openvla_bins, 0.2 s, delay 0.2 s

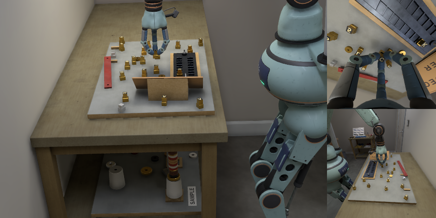R -29 -209 1668, 3 87 49, 6 49 -87, 11, tips 0 -13 146, 13 6 147, -12 6 147. Base. Camera 722, -4 -87 -49

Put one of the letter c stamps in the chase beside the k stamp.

151 137 112 129 131 130 0 128 128 128 128 128 128 128 128 128 128 128 128
